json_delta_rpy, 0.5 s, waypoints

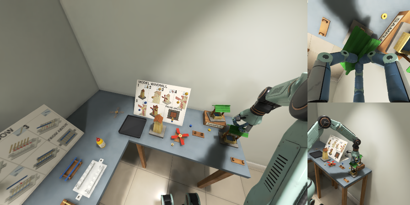R 380 -336 153, 1 1 -100, 94 -34 1, 3, tips 0 -11 133, 7 5 133, -7 5 133. Base. Camera 57 206 702, 72 -3 -69, -5 -100 0

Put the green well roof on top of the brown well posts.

{"arm": {"position": {"x": -2.5, "y": -0.1, "z": -6.3}, "rotation": {"roll": -0.8, "pitch": 0.0, "yaw": 0.5}, "grip": 0.00, "thumb": {"thumb_x": 0.0, "thumb_y": 6.1, "thumb_z": -3.5}, "index": {"index_x": -6.8, "index_y": -4.7, "index_z": -5.0}, "middle": {"middle_x": 6.2, "middle_y": -4.9, "middle_z": -5.5}}, "base": {"forward": 0.1, "left": -0.1, "turn_left": 0.0}}
